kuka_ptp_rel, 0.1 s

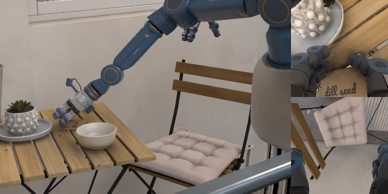R joints -25 53 3 84 -25 55 -47, 495 58 955, 0 0 -100, 0 100 0, 115, tips 0 -72 116, 15 70 117, -15 70 117. L joints 13 88 -56 62 44 -7 85, 565 599 728, 38 66 -64, 71 -66 -25, 26, tips 0 25 116, 15 -23 118, -15 -23 118. Torso joints 185. Camera -843 1237 1261, 79 -54 -29, -57 -82 -2

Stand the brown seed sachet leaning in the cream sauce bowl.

R: PTP_REL {A1 0.01, A2 0.03, A3 0.00, A4 -0.05, A5 0.00, A6 0.02, A7 -0.02}
L: PTP_REL {A1 -1.18, A2 -1.69, A3 2.37, A4 4.35, A5 -1.61, A6 -3.13, A7 0.09}
L: GRIP(26.1)
